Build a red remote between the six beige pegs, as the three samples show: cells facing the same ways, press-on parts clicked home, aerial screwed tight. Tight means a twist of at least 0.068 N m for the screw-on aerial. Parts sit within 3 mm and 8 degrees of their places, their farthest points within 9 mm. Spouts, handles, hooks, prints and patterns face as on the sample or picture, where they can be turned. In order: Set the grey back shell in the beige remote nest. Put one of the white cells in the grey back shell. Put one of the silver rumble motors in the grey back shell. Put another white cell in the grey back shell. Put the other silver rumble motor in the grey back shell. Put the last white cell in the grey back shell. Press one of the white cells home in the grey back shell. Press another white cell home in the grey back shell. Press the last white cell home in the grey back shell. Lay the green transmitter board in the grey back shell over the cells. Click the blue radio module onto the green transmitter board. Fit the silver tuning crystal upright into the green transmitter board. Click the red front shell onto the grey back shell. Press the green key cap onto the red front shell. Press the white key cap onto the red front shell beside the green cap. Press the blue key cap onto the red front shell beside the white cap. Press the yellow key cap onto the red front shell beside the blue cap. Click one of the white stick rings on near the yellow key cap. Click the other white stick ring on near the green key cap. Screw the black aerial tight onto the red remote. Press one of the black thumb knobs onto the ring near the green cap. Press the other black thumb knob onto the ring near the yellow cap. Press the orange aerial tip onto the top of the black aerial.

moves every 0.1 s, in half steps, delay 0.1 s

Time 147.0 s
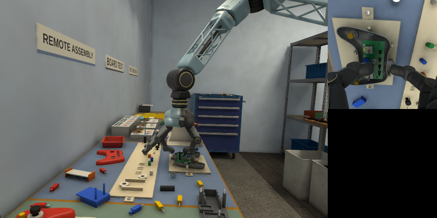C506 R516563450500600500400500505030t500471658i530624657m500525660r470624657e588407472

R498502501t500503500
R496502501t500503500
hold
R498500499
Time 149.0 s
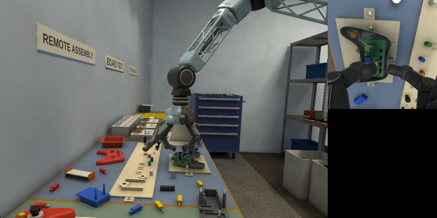C506 R517561449500600500400500505018t500477658i530624657m500519660r470624657e589404472

R513500500t500503500
R508500500t500499500
R506500500t500502498i500499501m500494497r500499501
Rt500501500i500500499m500500499r500500499
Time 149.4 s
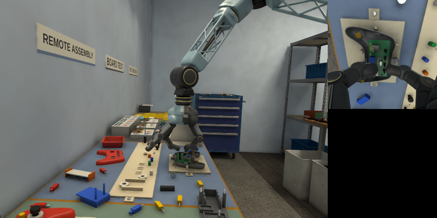C506 R519561449500600500400500505014t500479658i530624657m500516660r470624657e590403472

Rt500502499i500499500m500497498r500499500
Rt500502501i500501499m500503502r500501499
Ri500505496r500505496
Rt500499501i500505496m500504502r500505496
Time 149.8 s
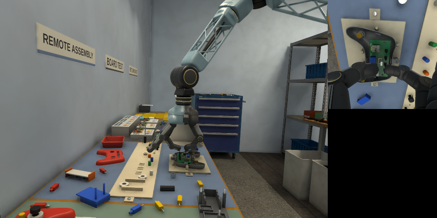C506 R519561449500600500400500505011t500481657i530620661m500515659r470621661e590403472

R502504499499500504500t500498500m500503500e507502506
R503508497500500506500e507502506
R504510499e501502502
R501508498m500501500
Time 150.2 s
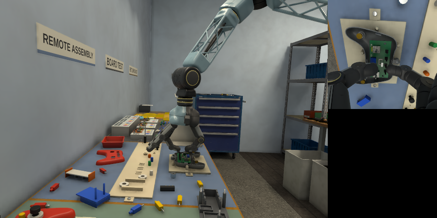C506 R520562449497600500400497505015t500479658i530624658m500518660r470624658e591403473

R500508500
R500506500
R500506500
R498504499
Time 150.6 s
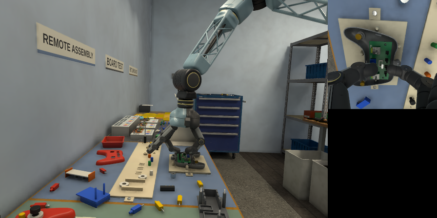C506 R520564449497600500400497505016t500479658i530623658m500519660r470623658e590404472

hold
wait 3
R502498501t500502500m500498500
Rt500505500m500495500
hold
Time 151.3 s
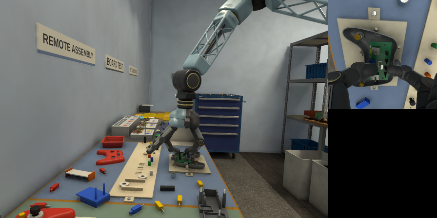C506 R519564449497600500400497505016t500479658i530623658m500519660r470623658e590404472

Rt500504500m500495500
Rt500503500m500495500
Rt500503500m500495500
Rt500504500m500495500
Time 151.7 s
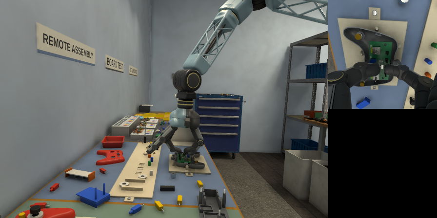C506 R520564449497600500400497505005t500484658i530623658m500513660r470623658e590404472

Rt500504500m500495500
Rt500504500
R500498500t500504500m500498500
R500496500t500502498i500501499m500496497r500501499
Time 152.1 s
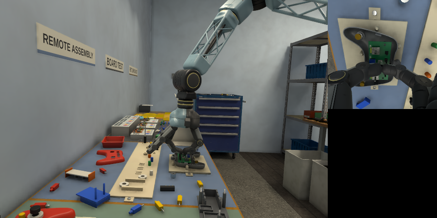C506 R520564449497600500400497505000t500487658i530623658m500508661r470623658e590404472

R504496499t500504496i500497502m500491494r500497502
R506498500t500507494i500494505m500485490r500494505
R506500500t500508494i500491507r500491507
Rt500509495i500493505r500493505
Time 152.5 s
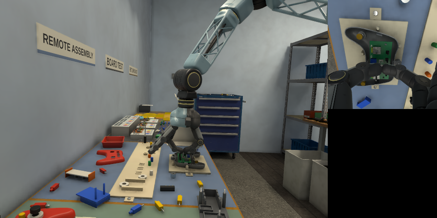C506 R520563449497600500400497505000t500487658i530618663m500508660r470618663e590404472

Ri500495503r500495503
Ri500498501r500498501
hold
hold
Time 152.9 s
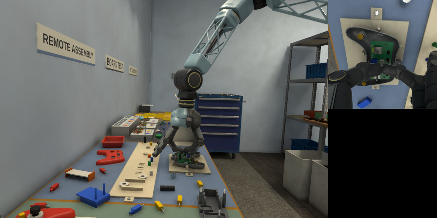C506 R521563449497600500400497505000t500488658i530605672m500508660r470605672e590403472

R499502498
hold
R501504498
R500502500
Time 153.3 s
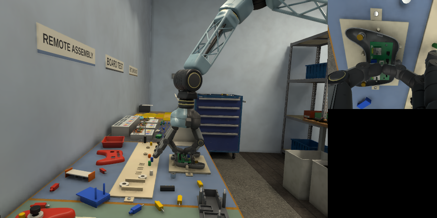C506 R520564449497600500400497505000t500488658i530603673m500508660r470603673e590404472

hold
R500500500
hold
hold
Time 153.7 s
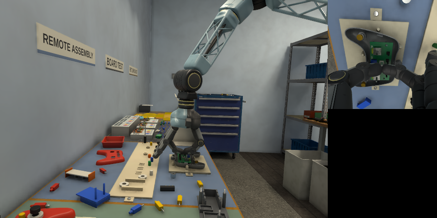C506 R520564449497600500400497505000t500488658i530603673m500508660r470603673e590404472

R502498501
R501496502499500496500
hold
R500500500
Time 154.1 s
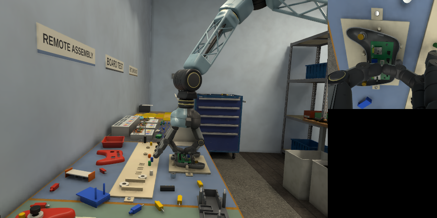C506 R521564449499600500400499505000t500488658i530603673m500508660r470603673e590404473

R500502500
R500502500
R500502500
hold
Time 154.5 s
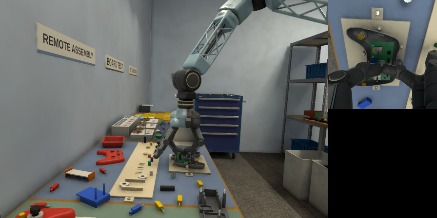C506 R521564449499600500400499505000t500488658i530603673m500508660r470603673e590405473

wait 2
R500502500
hold
R500504500
hold
R499504502
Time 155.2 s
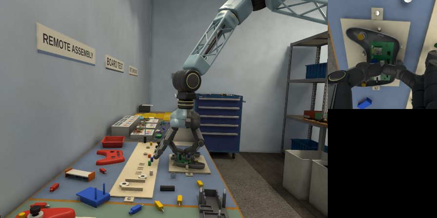C506 R521564449499600500400499505000t500488658i530603673m500508660r470603673e590405473

R499504502
hold
R500504500
hold
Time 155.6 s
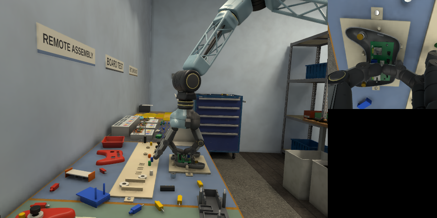C506 R521565449499600500400499505000t500488658i530603673m500508660r470603673e589405473

hold
R500504500
R498506499
R498508499
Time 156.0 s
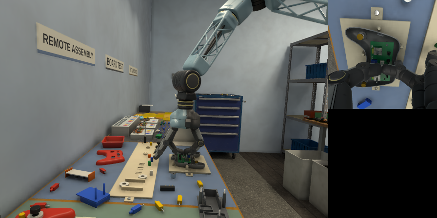C506 R521565449499600500400499505000t500488658i530603673m500508660r470603673e589405473

hold
R500508500
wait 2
R500502500
R502498501t500507496i500504498m500489494r500504498
Rt500502499i500501499m500496498r500501499
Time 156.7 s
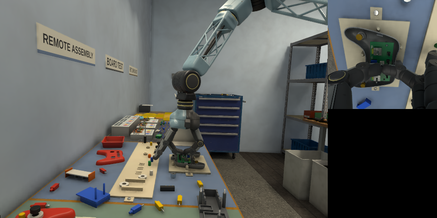C506 R520565449499600500400499505000t500487658i530603673m500508660r470603673e589405472

Rt500499500i500501500m500501500r500501500
Ri500499501r500499501
Rt500498500i500503499m500503500r500503499
Rt500495500i500512492m500506500r500512492
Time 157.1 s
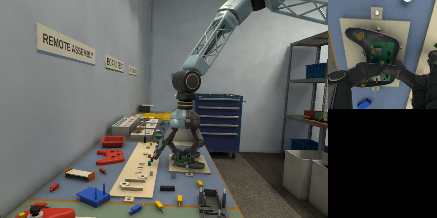C506 R520565449499600500400499505000t500487658i530604673m500509660r470604673e589405472

Rt500494500m500507500
Rt500496500i500514489m500506500r500514489
Rm500505500
Ri500509492m500504500r500509492
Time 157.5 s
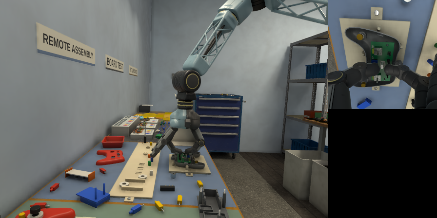C506 R520565449499600500400499505009t500482658i530615665m500515660r470615665e589405472

Ri500509492m500501500r500509492
R500498500
Ri500505496r500505496
R500494500i500504496r500504496
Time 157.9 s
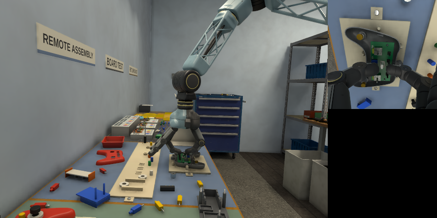C506 R520565449499600500400499505012t500481658i530622659m500517660r470622659e589405472

R500490500i500502498r500502498e508496502
R500488500e508496502
R500492500e506498502
Re502498501
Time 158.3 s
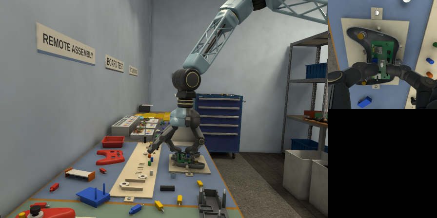C506 R521563450499600500400499505012t500481658i530624657m500517660r470624657e590404473

hold
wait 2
R501500498t500504499m500497500
R501500498501500502500t500505499m500495500
Rt500505500
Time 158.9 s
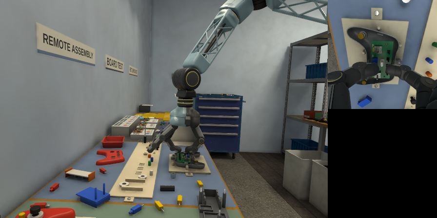C506 R520563449499600500400499505011t500482658i530625657m500517660r470625657e591404473

R502502501t500504500m500495500
R502506501t500503500m500495500
R500506500t500504500m500495500
R501506498t500504500m500496500
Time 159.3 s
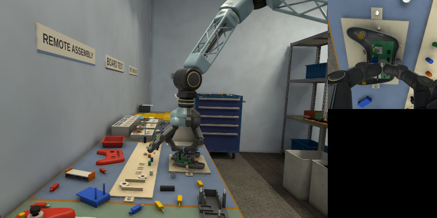C506 R521563449498600500400498505000t500487658i530625657m500510660r470625657e590404472

R500506500t500500499m500499499
R502508501t500501499i500496503m500496498r500496503
R500508500i500493506r500493506
R500508500t500505497i500493506m500492496r500493506
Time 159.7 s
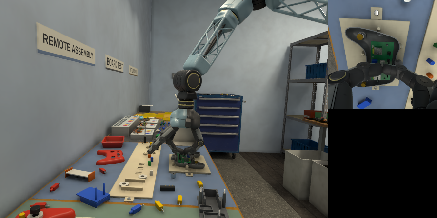C506 R521564449498600500400498505000t500488657i530622659m500508659r470622659e589404472

R500510500t500508496i500492506m500488494r500492506
R500512500t500509496i500492506m500487493r500492506
Ri500492506r500492506
R500510500t500507497i500492505r500492505
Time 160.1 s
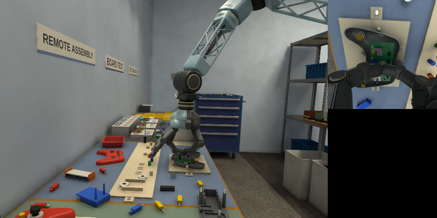C506 R520565449498600501400498505000t500490656i530614665m500507658r470614665e589405472

Ri500492505r500492505
Ri500492505r500492505
Ri500492505r500492505
Ri500493504r500493504
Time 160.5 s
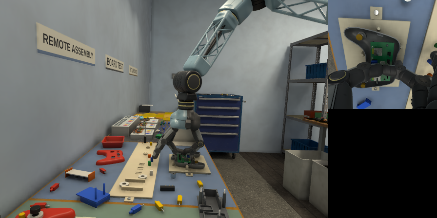C506 R520565449498600501400498505000t500490656i530605671m500507658r470605671e589405472

R502508501i500496502r500496502
R502504501
R500498500i500498501r500498501
R500494500
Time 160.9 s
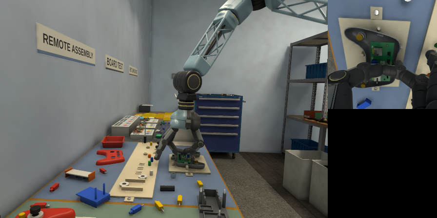C506 R520565449498600501400498505000t500490656i530599675m500507658r470599675e589405472

R500490500i500499500m500488494r500499500e509498505
R500486500t500502498i500510494m500495496r500510494
R502484501t500499500i500517490m500501500r500517490
R500480500t500493501i500516490m500508501r500516490
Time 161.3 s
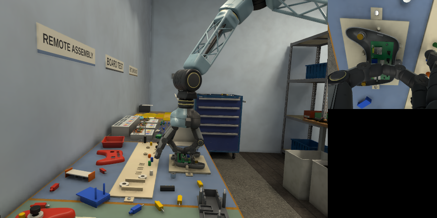C506 R521563450498600501400498505000t500489657i530602673m500507659r470602673e591403472

R501480498t500497501i500516489m500504501r500516489
R501482498t500495501i500513490m500506501r500513490
R500486500t500493500i500510492m500507500r500510492
Rt500490500m500510500
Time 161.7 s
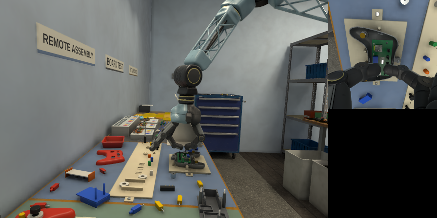C506 R521559449498600501400498505005t500484658i530622660m500513660r470622660e592401472

Rt500488501m500511500
Rt500487502m500512500
Rt500490500m500510500
Rm500506500
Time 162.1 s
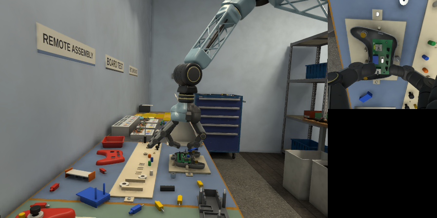C506 R521558449498600500400498505027t500474658i530625657m500524660r470625657e592400472

hold
Rt500495501m500504500
R498492499t500493504m500507504
R496482499t500490509m500510509
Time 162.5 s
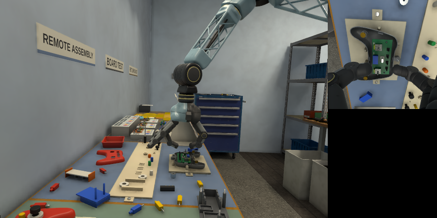C506 R521558449498600500400498505040t500467658i530625657m500531660r470625657e592400472

R485476502500496500500t500489513m500507511
R467480505500488500500t500490514m500511514
R450490508500478500500t500490510m500511510e494530515
R436500510500468500500t500490505m500512506
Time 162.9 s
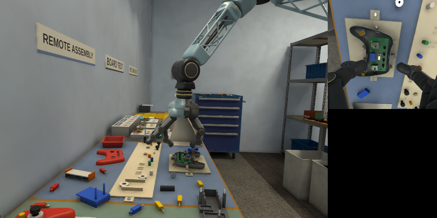C506 R517554450498600500400498502064t500455670i530625657m500542672r470625657e593399471

R430504513500456500500t500489502m500511502
R423506513500446500500t500489500m500511500
R422508510500440500500t500487500m500512500e472564517
R422508510500436500500t500488500m500512500e471568514
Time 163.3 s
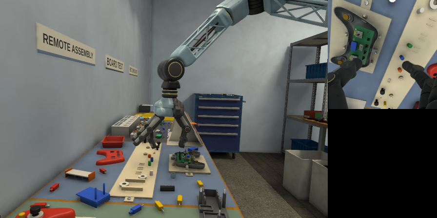C506 R503555452499600500404499472091t500442676i530625657m500557678r470625657e589410475

R425510513500434500500t500487500m500512500e469564507
R428508512500434500500t500486500m500512500e468562503
R428508510501434502500t500487500m500511500e467558499
R428508510501434502500t500489500m500511500e464556494
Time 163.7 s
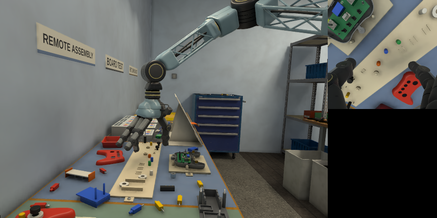C506 R488557455500600499427499432120t500427677i530625657m500571678r470625657e582424477

R428508512501434502500t500488499m500511499e461558491
R426508511502434501500t500488499m500511499e458560486
R426508511502434501500m500508500
R422508510502436501500
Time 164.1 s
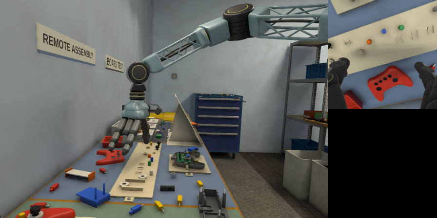C506 R473558457500600499466499406148t500413676i530625657m500585678r470625657e575436475

R424508511501442502500
R428510510499450502500
R438508511501460502500
R446506507502470501500e462540466
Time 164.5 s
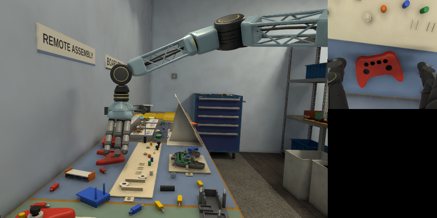C506 R458560460500600498507498400152t500408675i530625657m500590678r470625657e564447469

R457506506502478501500e471532471
R467508505502486501500e478528477
R480506503501492502500e485516487
R494502500
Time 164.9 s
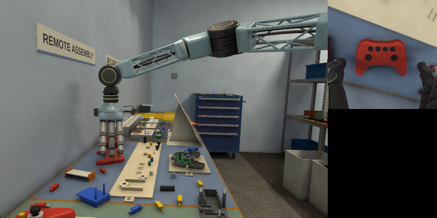C506 R448562461501600499525499403152t500408675i530625657m500590678r470625657e557456462

hold
hold
R500512500
R499524498
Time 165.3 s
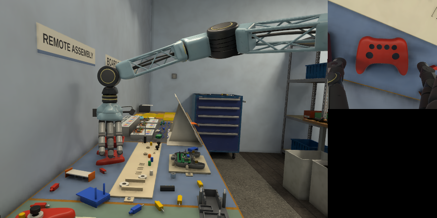C506 R447562461500600499526499403152t500408675i530625657m500590678r470625657e557456462

R499530498500498500500
R501528498
R501522498
R500514500
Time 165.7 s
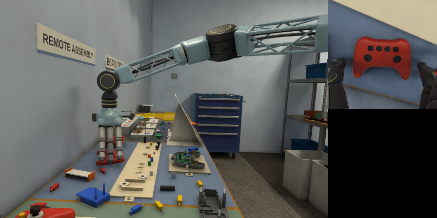C506 R447567461500600499527499404152t500408675i530625657m500590678r470625657e556459461

R500506500
R500502500
hold
hold
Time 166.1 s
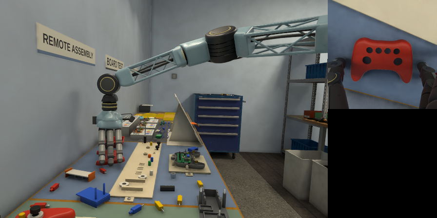C506 R447569461500600499527499404152t500409676i530625657m500589678r470625657e556460461

Rt500503501m500499500
Rt500506501m500495500
Rt500509501m500492500
Rt500511500m500490500
Rt500510499m500490499
Rt500509499m500490499
Rt500502500m500501500
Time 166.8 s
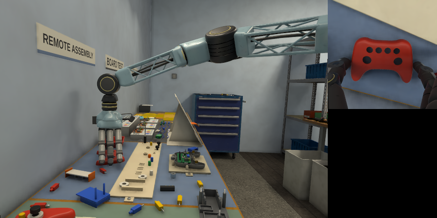C506 R447569461500600499527499404136t500419676i530625657m500578678r470625657e556460461

Rt500499502i500499501m500495503r500499501
Rt500502503i500494505m500489504r500494505
Ri500491508m500488503r500491508
R500498500t500507501m500489501
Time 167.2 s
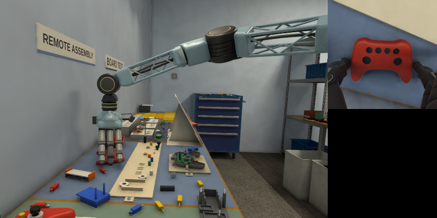C506 R447569461500600499527499404136t500418676i530623658m500577679r470623658e556460461

R502486501i500492506m500491501r500492506
R506470500500502500500t500508502i500492506r500492506
R524456497500516500500t500508502i500492506m500491501r500492506e524458524
R546454493500532500500i500492505r500492505
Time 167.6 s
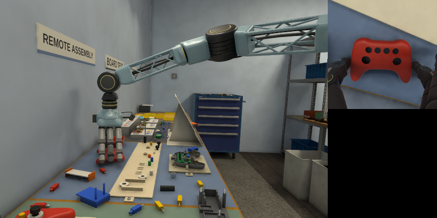C506 R448566461500600499526499404134t500418676i530613667m500576679r470613667e557457461

R561464491500550500500i500497502r500497502e541416531
R568478489500564500500
R566486488498572499500i500498501m500490502r500498501
R565492492498576499500
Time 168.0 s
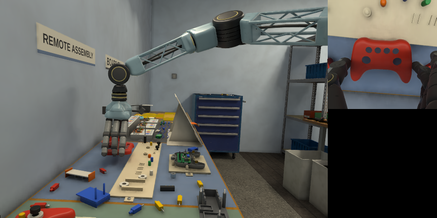C506 R458559459499600500494500400134t500419677i530607671m500576678r470607671e564442467

R561492493498576499500e530444511
R557492490499578498500i500497501m500489502r500497501e529450508
R557492492499580498500e524448503
R554494493500582500500i500496502r500496502e518444495
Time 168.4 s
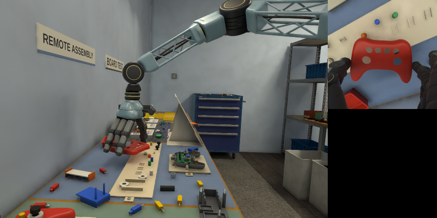C506 R471558457499600500443499418134t500419677i530604673m500577678r470604673e571430470

R555494491500582500500i500495502r500495502e519444493
R555494491500584500500e519446491
R554494493498584499500i500496502r500496502e515442484
R554494493498584499500i500497501r500497501e511444478
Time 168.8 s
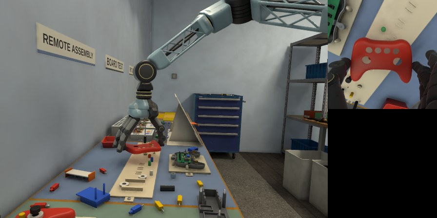C506 R484556455498600501404499471134t500419677i530597675m500577679r470597675e575415467

R553492491500586500500e509442476
R555494489500588500500e507444471
R557494490500590500500e506442466
R560494488500590500500e505444462
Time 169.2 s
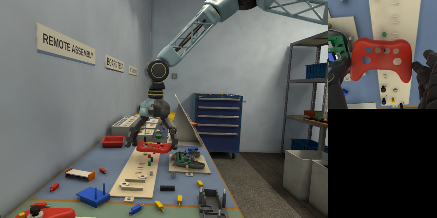C506 R493555454498600501403498525134t500419677i530595676m500577679r470595676e577405463

R564492490500592500500
R567492491498592499500
R570490489498592499500
R572492488501590498500e503448453
